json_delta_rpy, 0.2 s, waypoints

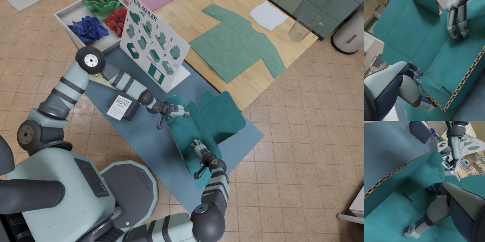R 507 -131 868, -7 3 -100, 27 96 1, 81, tips 13 -17 99, 17 93 101, 1 99 98, -11 99 97. L 548 72 897, 8 -3 -100, -90 42 -8, 29, tips 12 -10 91, 13 -68 91, 5 -36 62, -9 -34 56. Base. Camera 310 -179 1814, 25 23 -94, 79 -61 6

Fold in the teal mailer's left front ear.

{"right": {"position": {"x": -5.8, "y": -3.2, "z": -18.4}, "rotation": {"roll": -1.1, "pitch": 1.9, "yaw": 0.3}, "thumb": {"thumb_x": 0.0, "thumb_y": 10.3, "thumb_z": 3.3}, "index": {"index_x": -0.1, "index_y": -3.5, "index_z": 1.1}, "middle": {"middle_x": 2.6, "middle_y": -5.8, "middle_z": 4.0}, "ring": {"ring_x": 0.1, "ring_y": 0.0, "ring_z": 0.0}}, "left": {"position": {"x": 3.3, "y": -23.2, "z": -1.7}, "grip": 0.36, "thumb": {"thumb_x": 1.0, "thumb_y": -1.0, "thumb_z": 0.0}, "index": {"index_x": 0.0, "index_y": -0.4, "index_z": 0.0}, "middle": {"middle_x": -0.2, "middle_y": 0.0, "middle_z": 0.5}, "ring": {"ring_x": 0.0, "ring_y": 0.0, "ring_z": 0.1}}}
